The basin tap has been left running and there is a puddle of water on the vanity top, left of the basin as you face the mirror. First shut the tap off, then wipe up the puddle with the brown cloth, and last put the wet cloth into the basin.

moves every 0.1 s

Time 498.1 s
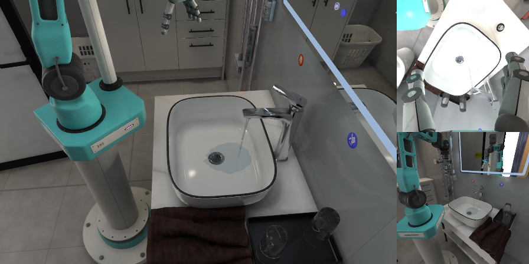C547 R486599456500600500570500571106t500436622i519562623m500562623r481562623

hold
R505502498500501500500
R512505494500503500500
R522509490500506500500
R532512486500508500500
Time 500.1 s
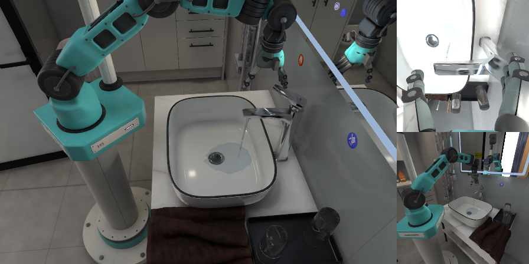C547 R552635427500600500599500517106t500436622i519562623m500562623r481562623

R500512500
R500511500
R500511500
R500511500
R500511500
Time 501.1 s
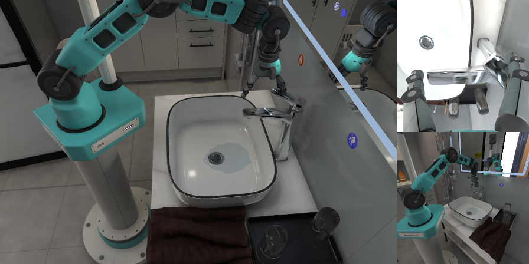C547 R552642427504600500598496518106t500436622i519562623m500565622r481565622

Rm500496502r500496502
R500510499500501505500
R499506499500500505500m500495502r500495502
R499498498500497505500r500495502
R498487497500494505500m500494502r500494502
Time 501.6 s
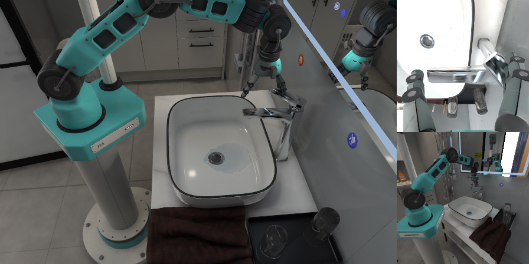C547 R552641426502600500598498521106t500436622i519562623m500563623r481563623

R496475493500492504500r500495502
R492472486500490502500t500503500i500498500m500497500r500497500
R486485474500488501500t500506500i500494500m500496499r500496499
R481499464500487501500t500509500i500491500m500494499r500493499
R478507457500486500500t500510499i500490499m500492499r500492499
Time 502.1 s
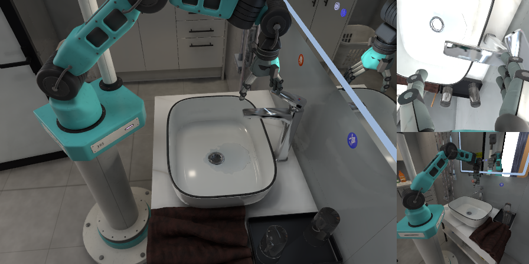C547 R545633413500600500591500542096t500443622i519555624m500554623r481554623

R476511455500485500500t500510500i500490500m500490500r500490500
R476513453499485500500t500508500i500496500m500495500r500495500
R476513454499484500500i500496500m500495500r500496500
R476513454500484500500t500500501i500497500
R476513454500485500500t500495500i500500499m500499500r500499500
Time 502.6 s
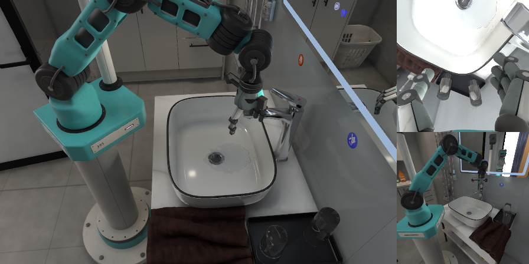C547 R532641387501600500575499566081t500450623i519547623m500546623r481546623

R476513454500485501500t500499499i500498500m500499500r500499500
R476513454500484501500t500504499i500499500
R476513454499484500500t500512500i500494500m500494500r500494500
R476512454499485500500t500501500i500499500m500499500r500499500
R476512454500485500500t500500499m500501500
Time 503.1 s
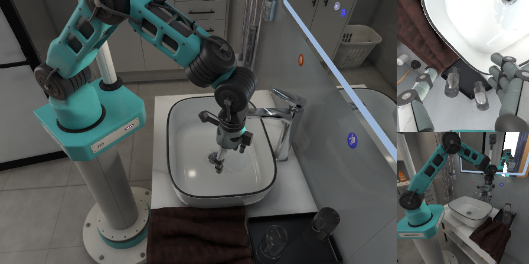C547 R519648361500600500552500585074t500454622i519544623m500543623r481544623

R476514455500484500500t500498499
R476515454500484500500
R477518457500484500500
R479526459499484500500
R483534466499485500500
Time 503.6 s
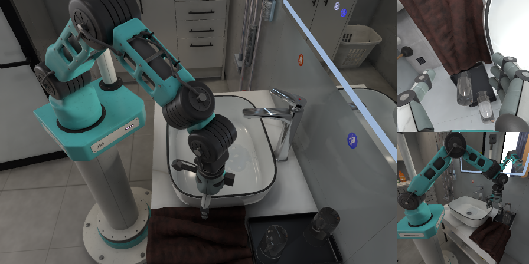C547 R506659337500600500524500597077t500453621i519545623m500545623r481545623

R487543474500485500500
R491548482500485500500
R495552490499486500500
R499553497499489500500
R500553500
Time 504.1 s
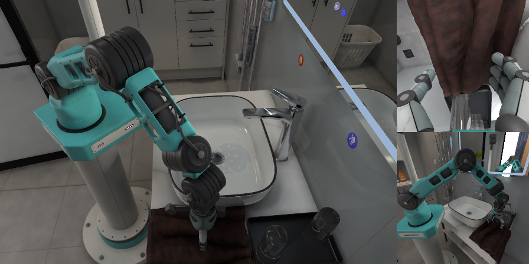C547 R503687331500600500500500600077t500453621i519545623m500545623r481545623

R500551500500499500500
R500547500
R501538500
R501525500
R500516500t500504500i500497500m500497500r500497500
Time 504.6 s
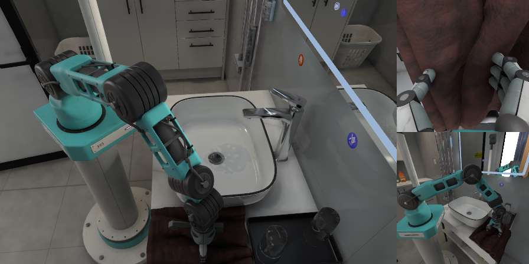C547 R503707331500600500500500600077t500453621i519545623m500545623r481545623

R500512499t500507500i500495500m500495500r500495500
R500509500i500495500
Rt500504500i500496500m500496500r500496500
hold
R499501500t500500501i500498500
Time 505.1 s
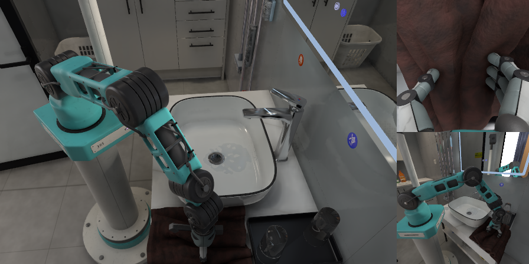C547 R503710331500600500500500600066t500459621i519539623m500540623r481540623

Rt500512500i500492500m500492500r500492500
R500501500t500524497i500486499m500486499r500486499
R500502500t500531493i500482498m500483498r500482498
R500502500t500529491i500481497m500481497r500481497
R500502500t500523491i500481497m500481497r500481497
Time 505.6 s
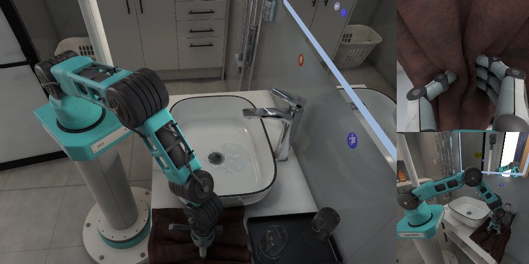C547 R503711331500600500500500600019t500487617i519521621m500521621r481521621

R500502500t500517493i500483497m500483497r500483497
Rt500513495i500486497m500485497r500486497
Rt500514494i500488497m500485496r500488497
Ri500489497r500489497
Rt500516493m500485496r500489497
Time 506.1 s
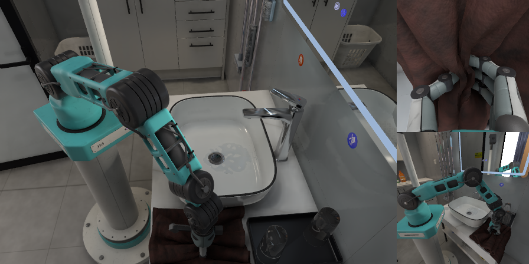C547 R503711331500600500500500600012t500490617i519511621m500516622r481512621

Ri500490497
Rt500517492i500490497m500485495r500489496
Rt500518491i500489496m500484494r500488495
hold
Ri500489496
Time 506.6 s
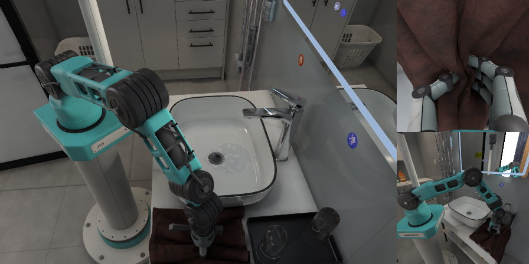C547 R503711331500600500500500600011t500490618i519510621m500516623r481511622

hold
hold
hold
hold
hold
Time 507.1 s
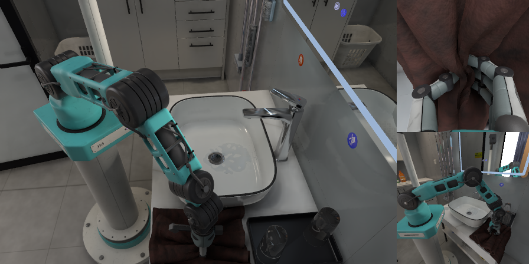C547 R503711331500600500500500600011t500490618i519510622m500516623r481511622

hold
hold
hold
hold
hold
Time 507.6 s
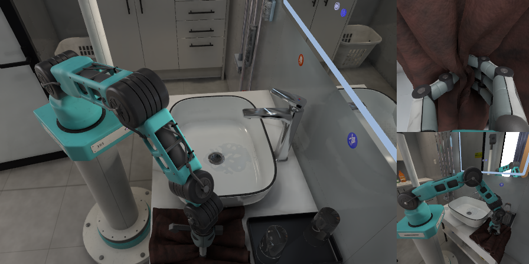C547 R503711331500600500500500600011t500490618i519510622m500516623r481511622

hold
hold
hold
hold
R500492500
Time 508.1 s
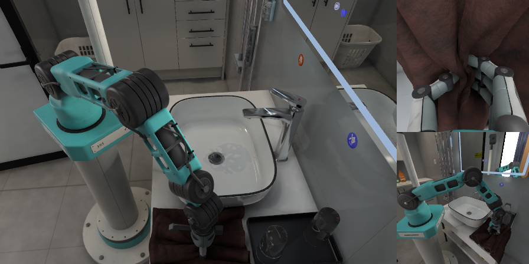C547 R503710331500600500500500600011t500490618i519510622m500516623r481511622

R500481500500499500500
R500467500500498500500m500483494
R500456500500498500500i500489495
R500448500500498500500
R500446500500498500500t500519490r500489496
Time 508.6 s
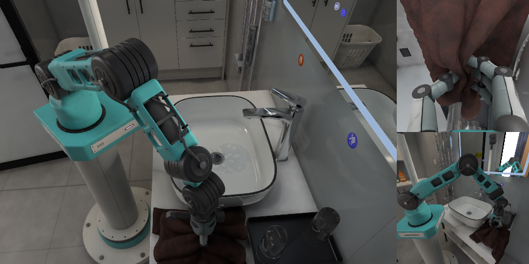C547 R503688331500600500496500600011t500490618i519509621m500515623r481510621

R500446501500498500500
R499446501500497500500
R499445502m500483494r500488495
R499446505500498501500
R499447511500497501500i500488496
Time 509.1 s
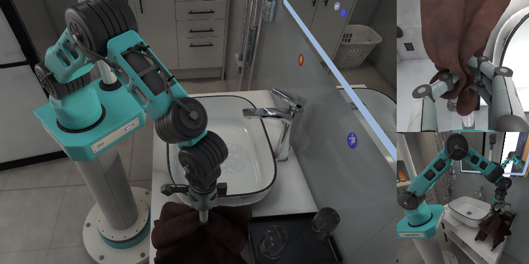C547 R503659332500600499492501600011t500490619i519509621m500515623r481509622

R499450518500497500500i500488495
R498454527t500520489
R496460534501498500500m500483493
R496469542501497500500
R495478547500497500500
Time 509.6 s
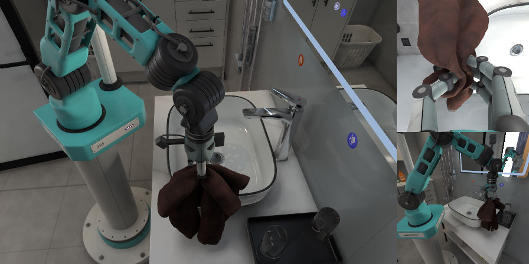C547 R501637351500600500487500599011t500490619i519509622m500515623r481509622

R495485551500498500500
R494491552500498501500
R495497552500497501500
R495499554500497500500
R494500554501498500500
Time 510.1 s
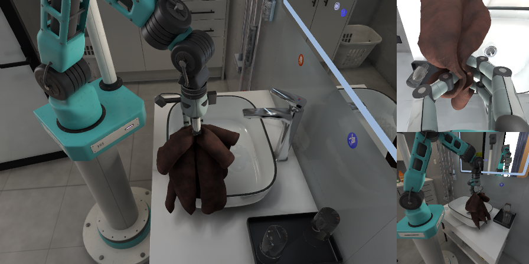C547 R497634380500600499483501599010t500490619i519509622m500515623r481509622

R494500553501498500500
R495501554500497500500
R495500554500497500500
R495500553501498500500
R495500553501498500500
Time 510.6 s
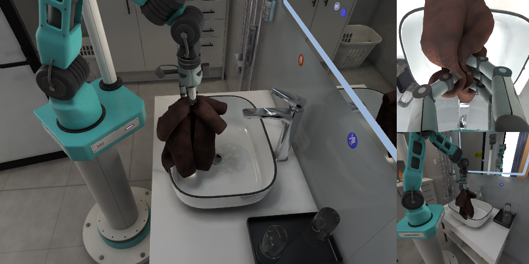C547 R494634410500600500479500598010t500490619i519509622m500515623r481509622

R495500553500497500500
R494500553500497500500
R494499554501497500500
R495500553
R495500553500498500500m500482493
